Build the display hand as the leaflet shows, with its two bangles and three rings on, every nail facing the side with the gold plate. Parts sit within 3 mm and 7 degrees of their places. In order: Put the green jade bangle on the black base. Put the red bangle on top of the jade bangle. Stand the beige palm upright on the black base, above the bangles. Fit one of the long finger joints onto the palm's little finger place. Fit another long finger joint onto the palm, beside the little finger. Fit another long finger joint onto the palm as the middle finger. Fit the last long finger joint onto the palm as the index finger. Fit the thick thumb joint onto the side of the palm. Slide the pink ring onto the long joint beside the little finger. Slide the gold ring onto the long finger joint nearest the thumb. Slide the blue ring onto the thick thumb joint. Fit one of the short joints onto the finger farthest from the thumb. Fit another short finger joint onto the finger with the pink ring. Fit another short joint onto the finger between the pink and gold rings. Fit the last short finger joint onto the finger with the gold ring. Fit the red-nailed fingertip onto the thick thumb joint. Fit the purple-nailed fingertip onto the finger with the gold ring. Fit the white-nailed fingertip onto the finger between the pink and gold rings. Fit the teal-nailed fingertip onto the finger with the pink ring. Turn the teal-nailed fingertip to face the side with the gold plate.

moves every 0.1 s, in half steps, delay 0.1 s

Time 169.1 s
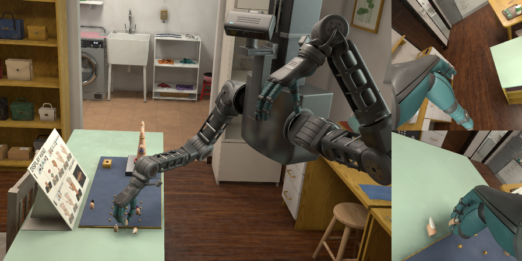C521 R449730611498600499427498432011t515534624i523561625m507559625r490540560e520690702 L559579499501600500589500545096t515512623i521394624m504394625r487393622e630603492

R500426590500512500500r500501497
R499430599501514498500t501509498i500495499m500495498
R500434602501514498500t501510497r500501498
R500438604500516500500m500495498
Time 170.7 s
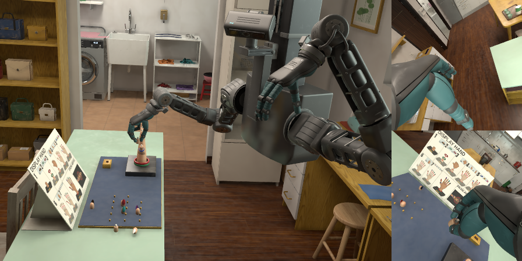C521 R448681706497600499403497477011t515533624i524560625m507559626r490542559e548671742 L559579499501600500589500545096t515512623i521394624m504394625r487393622e630603492

R500466616501516498500
R499470618501516498500
R499478613500514500500t500504499
R500490609500512500500
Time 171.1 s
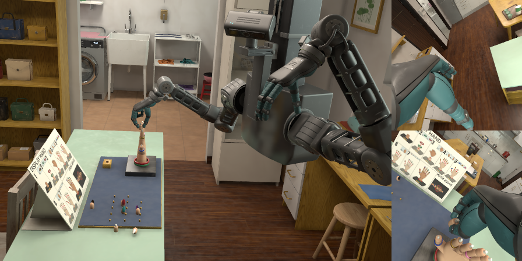C521 R448675728498600499401498487011t515533624i524560625m507559626r490542559e551671742 L559579499500600500589500545096t515512623i521394624m504394625r487393622e630603492

R500506590503510499500
R501518555503506499500i500498500r500499501
R500522526
hold
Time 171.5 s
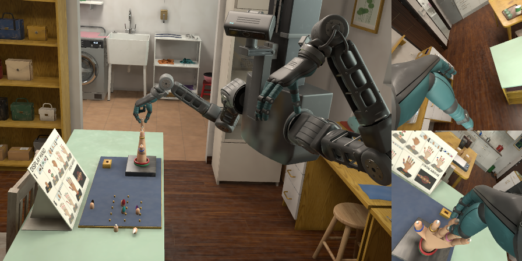C521 R448678742498600500400498492011t515533624i524560625m507559626r490541560e553671742 L559579499501600500589500545096t515512623i521394624m504394625r487393622e630603492

R499504502t500503499m500498499
Rt500502499i499499499m500499499r500500501
hold
Rt500503499r500500502
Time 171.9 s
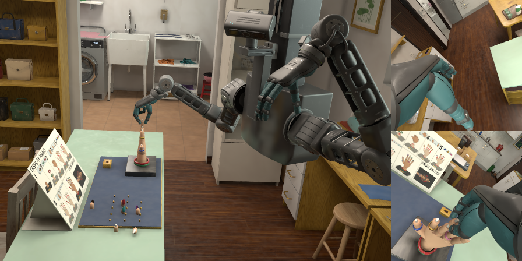C521 R448678742498600500400498492012t515533624i523560625m507559625r490541561e553671742 L559579499501600500589499545096t515512623i521394624m504394625r487393622e630603492

R501500498499500502500t500507498i500497499m500497499r500500501
R501502498498500503500t501511497i500495499m499495498r500500498
R501504498
R500506500i499495498r500501497
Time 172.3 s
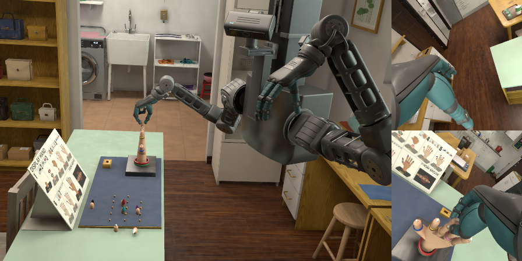C521 R448679742497600499400497492010t515535624i524560625m506558625r490541560e554672741 L559579499501600500589499545096t515512623i521394624m504394625r487393622e630603492

R497508501m500495498r500501497
R500510500t500508498
R500510500t500505499i499497499m500497499r500501498
R500512500
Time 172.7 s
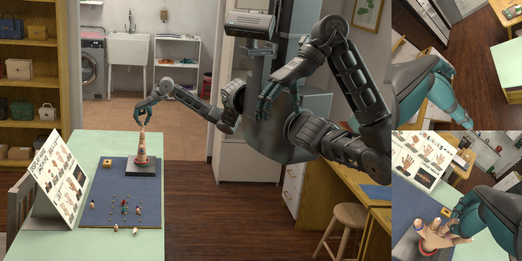C521 R448681742497600499400497492010t515534624i524560625m506558625r490543557e554672741 L559579499501600500589499545096t515512623i521394624m504394625r487393622e630603492

R500510500m500498499
R500506500r500500501
hold
R500502500i500497500r500499502
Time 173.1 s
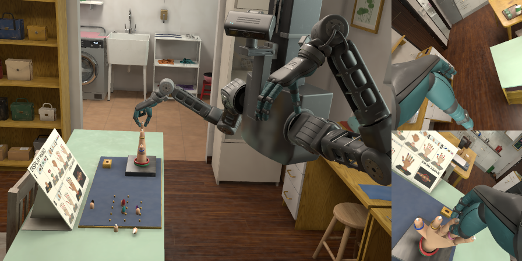C521 R448682742497600499400497492010t515534624i524560625m506558625r490543557e554673741 L559579499501600500589500545096t515512623i521394624m504394625r487393622e630603492

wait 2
Rt500503499i499498499m500499499
R500500500t500501500i500500499m500499500r500500499
R500498500t500498500i500502500m500502500
R500496500t500496500i500504500m500504500
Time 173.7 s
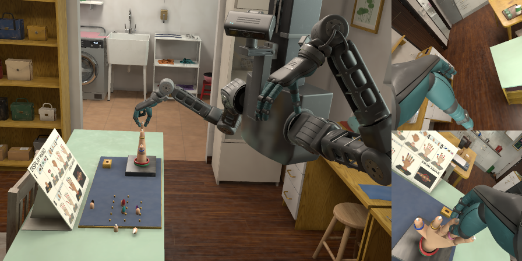C521 R448682742497600499400497492014t515532624i524562625m506560625r490542558e554673741 L559579499501600500589499545096t515512623i521394624m504394625r487393622e630603492

R500488500t500491500i500509500m500511500r500500502
R500480496i500507500r500499505
R499472476t500495500m500506500r500499506
R496470450r500499505e487490509
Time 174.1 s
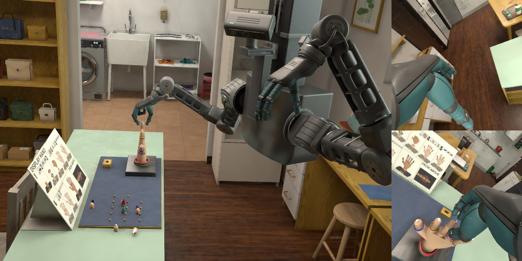C521 R448678740497600499400496492030t515524624i524569625m506569625r490541562e553672741 L559579499501600500589499545096t515512623i521394624m504394625r487393622e630603492

R494484420500498500500r500499503e487492506
R493502396
R491516383500496500500r500500501
R492522381
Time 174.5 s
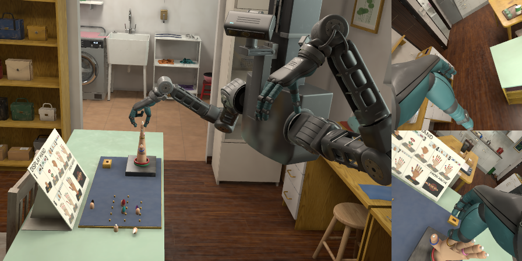C521 R446678716497600500401497490031t515524624i524569625m506570625r490540565e550671742 L559579499501600500589499545096t515512623i521394624m504394625r487393622e630603492

R493528384500496500500
R492534386498494499500
R492536386498494499500
R492536386500496500500
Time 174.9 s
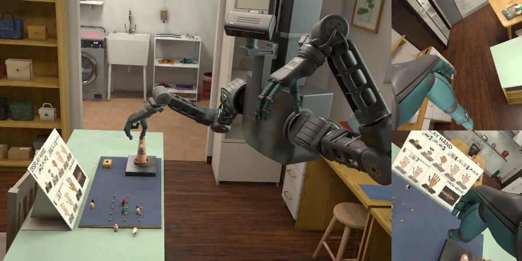C521 R445685694498600499401498487031t515524624i524569625m506570625r490540566e542672741 L559579499501600500589499545096t515512623i521394624m504394625r487393622e630603492

R492540389500496500500
R492542389499494502500
R492544389
R492546389498496499500
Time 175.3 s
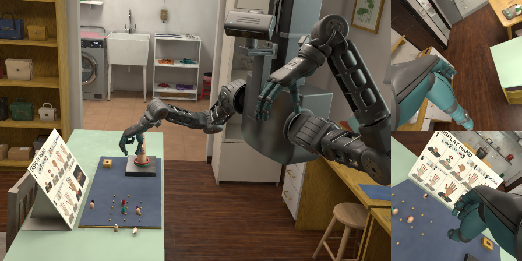C521 R443694670497600500401497484031t515524624i524569625m506570625r490540566e530674736 L559579499501600500589499545096t515512623i521394624m504394625r487393622e630603492

R491546390498494499500
R493548391500494500500
R493552391500494500500
R493554391
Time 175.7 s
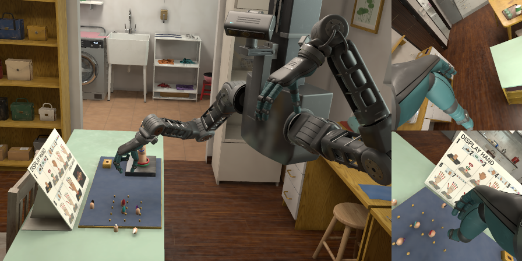C521 R442706643498600500402498479031t515524624i524569625m506570625r490540566e520681722 L559579499501600500589499545096t515512623i521394624m504394625r487393622e630603492

R492554393500496500500
R494556394500496500500
R494562397499496502500
R494566401499496502500
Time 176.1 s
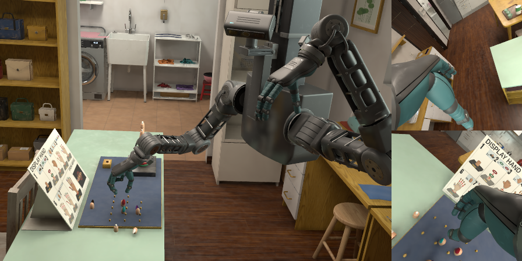C521 R440717623498600500403498477031t515524624i524569625m506570625r490540566e516688703 L559579499501600500589499545096t515512623i521394624m504394625r487393622e630603492

R494568413498496499500
R494566427
R497558453499498502500
R499542478
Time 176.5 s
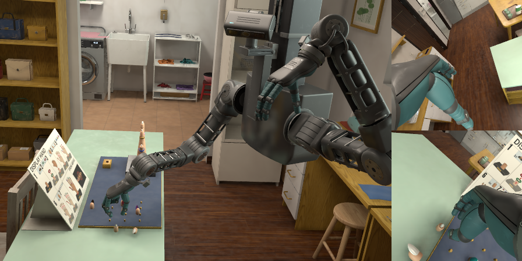C521 R440732607498600500403498475031t515524624i524569625m506570625r490540566e515690690 L559579499501600500589499545096t515512623i521394624m504394625r487393622e630603492

R500524496
R500508500
hold
hold
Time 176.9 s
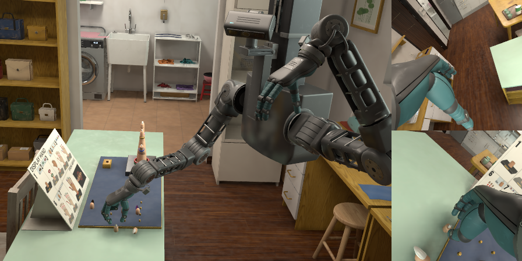C521 R440734606498600500403498475031t515524624i524569625m506570625r490540566e516691689 L559579499501600500589500545096t515512623i521394624m504394625r487393622e630603492

R502512501
R502524501501498498500
R503532499
R501530498
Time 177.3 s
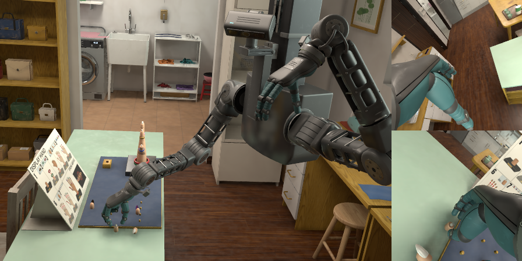C521 R440738607499600500403499474031t515524624i524569625m506570625r490540566e516691688 L559579499501600500589499545096t515512623i521394624m504394625r487393622e630603492

R500524500
R500516500
R500508500
hold
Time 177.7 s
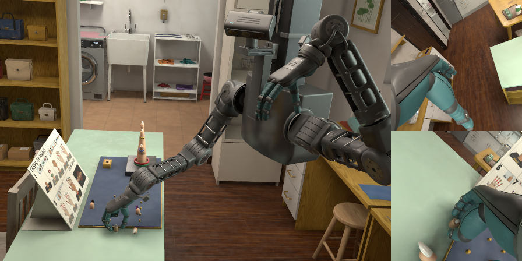C521 R440742606499600500403499474031t515524624i524569625m506570625r490540566e517692688 L559579499501600500589499545096t515512623i521394624m504394625r487393622e630603492

hold
hold
Rt500510500i500490500m500490500
Rt500505499i499499500m500498500
Rt500503500i500497500m500497500
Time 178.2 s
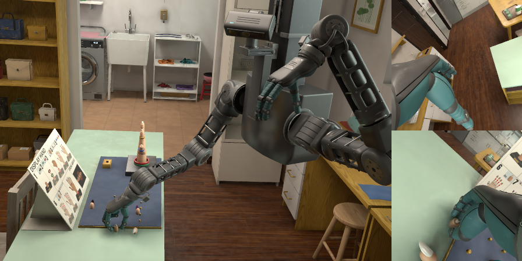C521 R440742606499600500403499474019t515530624i524564625m506564625r490540566e517692688 L559579499501600500589499545096t515512623i521394624m504394625r487393622e630603492

Rt500503500i500495500m500495500
Rt500503500i500496500m500495500
Rt500504500i500496500m500496500
Rm500499499
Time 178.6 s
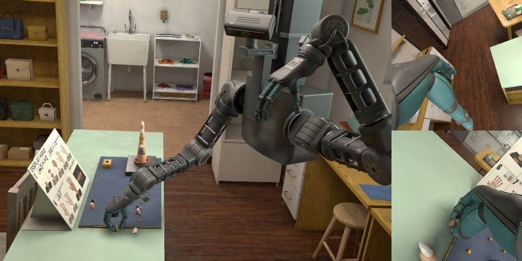C521 R440742606499600500403499474014t515532624i524561625m506561625r490540566e517692688 L559579499501600500589500545096t515512623i521394624m504394625r487393622e630603492

Rt500506498i499496499m500497498r500500499
Rt500505498i499497499m500498499r500500497
Rt500506498m500498499
R500492500m500497499r500500497e494498506
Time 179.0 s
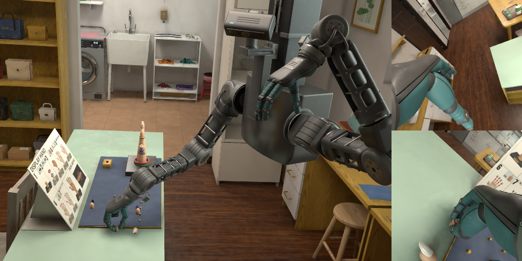C521 R440742606499600500403499474011t515534624i524560625m506560625r490540563e517692688 L559579499501600500589500545096t515512623i521394624m504394625r487393622e630603492

R500480500i500496499r500500497e491496506
R500460512t501506498
R502442527500502500500t501507498r500501497
R502430553m500497499
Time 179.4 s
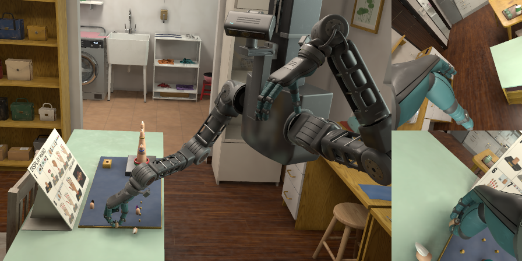C521 R440734609498600500403498475011t515534624i524559625m506560625r490541560e516691692 L559579499501600500589500545096t515512623i521394624m504394625r487393622e630603492

R504422576503502499500t501508498m500496499r500501497
R502422594503504499500t501509498i499495499
R502426601503504499500i499495498m500495498r500501498
R503432604503504499500t501509497i498494498
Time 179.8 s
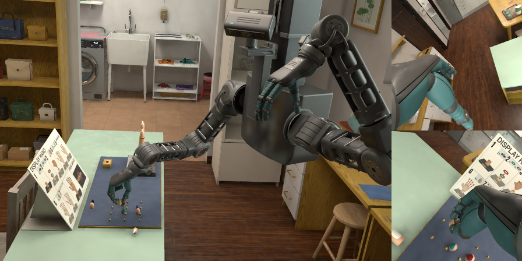C521 R440717628498600501403498477010t515534624i524559625m506560625r490542557e516687707 L559579499501600500589500545096t515512623i521394624m504394625r487393622e630603492

R502436605504506500500r500501499e508462585
R503438608504506500500t501508498i499496499m500496499e510456585
R503440611503504499500
R504444609503504499500t501509497i499495498
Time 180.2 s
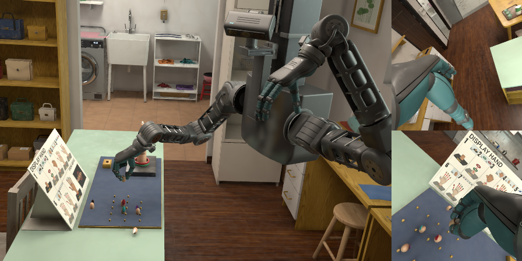C521 R441703651497600503402498480010t516534624i524559625m507559625r490543556e520678725 L559579499500600500589500545096t515512623i521394624m504394625r487393622e630603492

R506444610504506500500t500508497
R508446611504506500500t500507498i499496499
R510448611504504498500
R512450612504504498500t501509498i499495499
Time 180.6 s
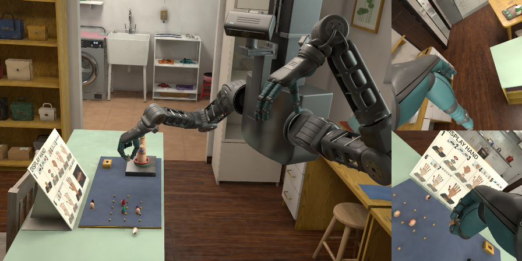C521 R442691675498600506401499484010t515534624i524559625m507559625r490543556e529669740 L559579499500600500589500545096t515512623i521394624m504394625r487393622e630603492

R511450613504506500500
R514454616504506500500t500508498
R514458616504506500500t500506499i499496499m500497499
R514462616t500505499i500497499r500500501
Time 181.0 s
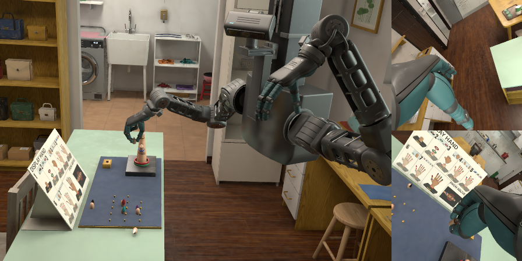C521 R445681700497600508401498488011t515534624i524559626m507559625r490543556e542668744 L559579499500600500589500545096t515512623i521394624m504394625r487393622e630603492

R515466618503504499500t500504499i500498499m500498499r500499502
R513476617503506499500t500503499i500499499m500499499r500499503
R510488611t500502499r500499504
R507504590503502499500m500499500
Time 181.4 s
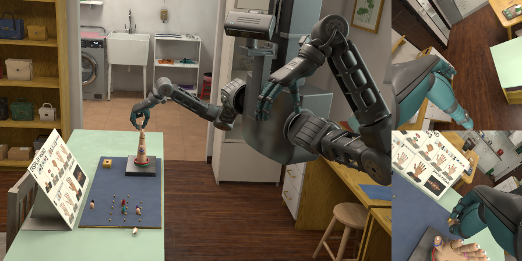C521 R448676725497600509400498490012t515533624i524559625m507560625r490542559e551669743 L559579499500600500589500545096t515512623i521394624m504394625r487393622e630603492

R504520557503502499500t500504499i499498500m499498500r500499502
R502522527502502501500t501508498i499496499m499496499
Rr500501498
Rr500501497
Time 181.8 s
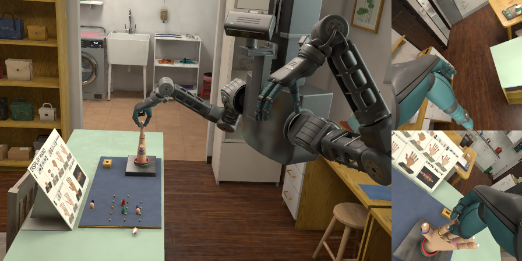C521 R449679733497599510400498491010t515534624i524559625m506559625r490541560e554671743 L559579499501600500589500545096t515512623i521394624m504394625r487393622e630603492

R500500500t500506499
Rt500505499i499497499m500497499
R501502498502500501500m500498499
R502502497504500505500t500504499i500498500r500500501
